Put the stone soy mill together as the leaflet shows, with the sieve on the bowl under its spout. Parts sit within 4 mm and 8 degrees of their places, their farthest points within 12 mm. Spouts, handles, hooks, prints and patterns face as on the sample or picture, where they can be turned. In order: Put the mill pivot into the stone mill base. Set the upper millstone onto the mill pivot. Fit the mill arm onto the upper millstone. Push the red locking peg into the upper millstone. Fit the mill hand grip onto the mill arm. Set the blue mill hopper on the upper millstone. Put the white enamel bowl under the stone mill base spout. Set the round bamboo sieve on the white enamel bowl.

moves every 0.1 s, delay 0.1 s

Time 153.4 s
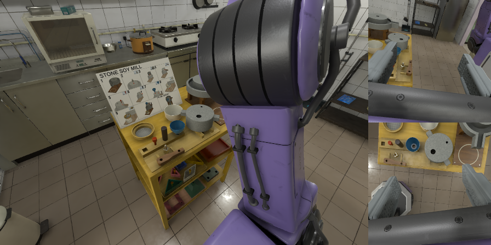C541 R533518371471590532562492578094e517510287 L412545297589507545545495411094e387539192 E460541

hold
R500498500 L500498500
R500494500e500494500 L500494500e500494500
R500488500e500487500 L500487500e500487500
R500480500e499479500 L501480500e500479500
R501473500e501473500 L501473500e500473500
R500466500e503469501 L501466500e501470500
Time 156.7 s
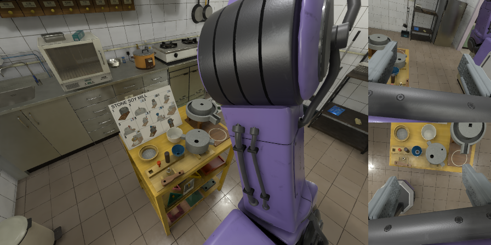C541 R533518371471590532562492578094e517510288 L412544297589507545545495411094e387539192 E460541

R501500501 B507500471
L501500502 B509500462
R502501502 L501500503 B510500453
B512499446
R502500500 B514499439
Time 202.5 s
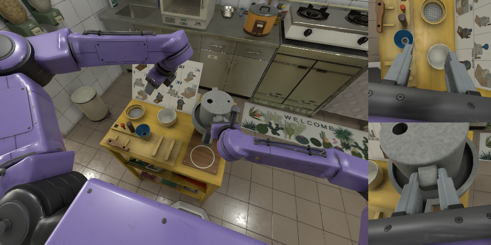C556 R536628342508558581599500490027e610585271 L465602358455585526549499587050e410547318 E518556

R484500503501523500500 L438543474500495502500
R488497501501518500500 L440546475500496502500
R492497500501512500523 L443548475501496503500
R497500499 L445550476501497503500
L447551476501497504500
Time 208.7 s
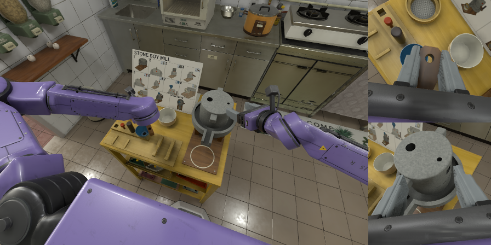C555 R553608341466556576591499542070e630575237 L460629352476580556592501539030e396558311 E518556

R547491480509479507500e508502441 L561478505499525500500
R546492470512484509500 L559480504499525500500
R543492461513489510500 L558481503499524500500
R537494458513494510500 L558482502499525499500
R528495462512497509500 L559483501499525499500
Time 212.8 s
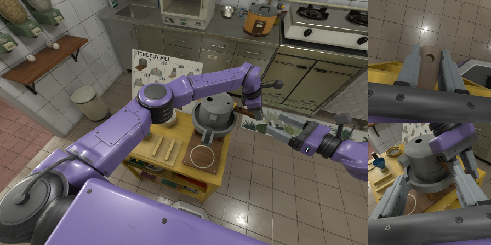C555 R576604323440531574578500563070e630573202 L583631349550585484470500405030e481577320 E518556

L491502502500500500500
L493501502500500498500
L495498502499500495500
L494494503498500492500
L492490503497500490500
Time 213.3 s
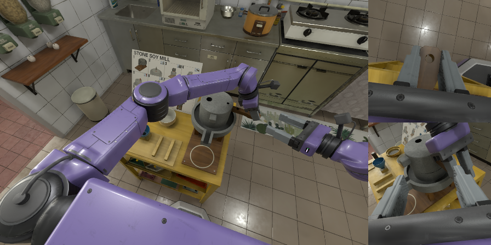C555 R576604323440531574578500563070e630573202 L580632350552584484470500405030e477577322 E518556

L492488502496500489500
L495491501
hold
hold
L500499500
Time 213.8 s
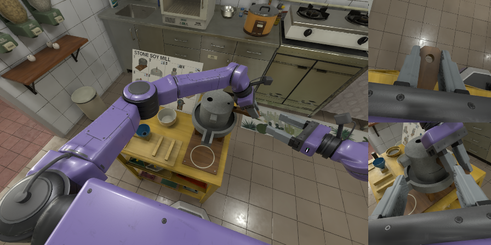C555 R576604323440531574578500563070e630573202 L579629350560578481470500405030e470579325 E518556

hold
hold
hold
L493499502
L486499504
L479499506
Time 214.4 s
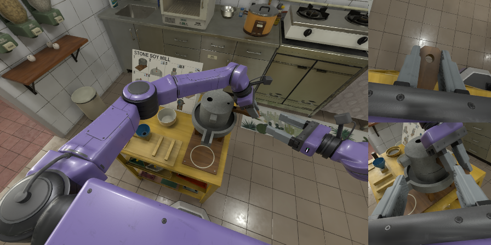C555 R576604323440531574578500563070e630573202 L577628351560577481470500405030e468579326 E518556

L476499506500501500500
L478499504500503500500
L483499502500504500500
L490500500
L495500499500502500520
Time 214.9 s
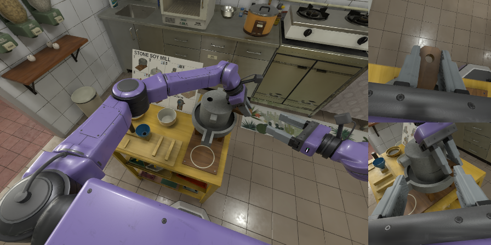C555 R576604323440531574578500563070e631573202 L570628352560577479468500405030e461580328 E518556

hold
L497500500
hold
hold
hold
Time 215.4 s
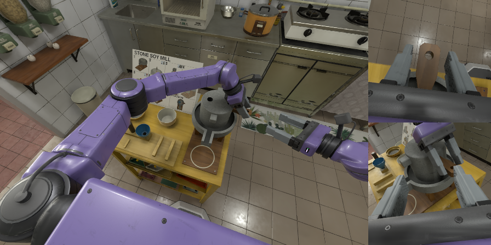C555 R576604323440531574578500563070e631573202 L570628352560577479467500406050e461580328 E518556

hold
hold
L497491501
L494482502
L488467503
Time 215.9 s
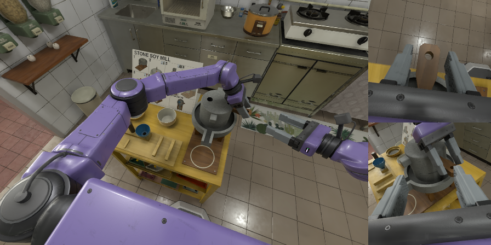C555 R576604323440531574578500563070e631573202 L569627352560577479467500406050e461579328 E518556

L481457504
L466457504500498498500
L451463505500495497488
L438475504499493496500
L429485504498492495500
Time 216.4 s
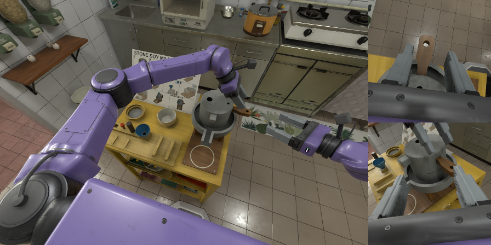C555 R576604323440531574578500563070e630573202 L559613354562576481470501405038e450573330 E518556

L426494503498492495500
L424500501498492496500
L425506500499492496500
L424510500499492497500
L425514500499493497500
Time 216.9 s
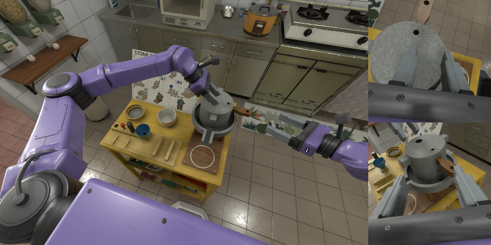C555 R576604323440531574578500563070e631573202 L528612355569571488482501402038e415575325 E518556

L425516500499493498500
L425519499499493498500
L426521499500492498500
L426523499500492498500
R500500500 L426523499500492498500
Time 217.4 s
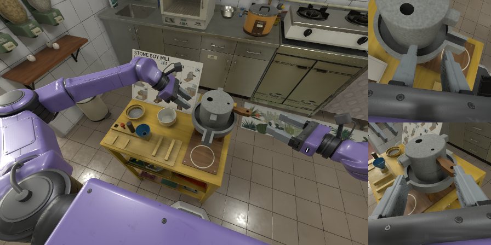C555 R576604323440531574578500563070e631573202 L503618355572569494491501400038e396576313 E518556

L426524500499493498500
L427524500499493498500
L428525500499492498500
L428525501500492498500
L428525501500492498500
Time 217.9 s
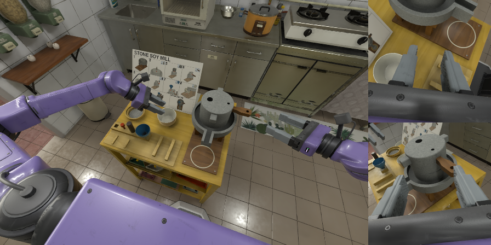C555 R576604323440531574578500563070e631573202 L475627355574567501501501400038e381575295 E518556

L427525501500492498500
L428525502500492497500
L428526502500492497500
L428526502500492497500e493493475
L428526502500492498500e496493481
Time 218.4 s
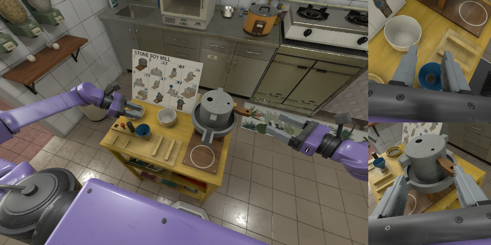C555 R576604323440531574578500563070e631573202 L445637356576564510512500401038e373572279 E518556

L428526502501492498500e497494486
L428527502501491498500
L430528503501492497500
L436529503501492497500
L454529504501494498500
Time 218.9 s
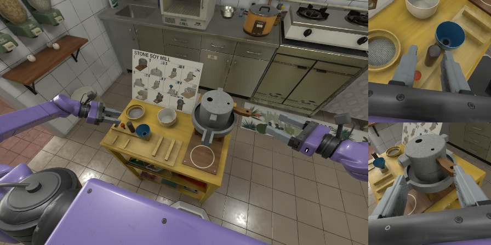C555 R576604323440531574578500563070e631573202 L418648357577561519523501403038e372571275 E518556

L475527504
L491520503
hold
hold
hold
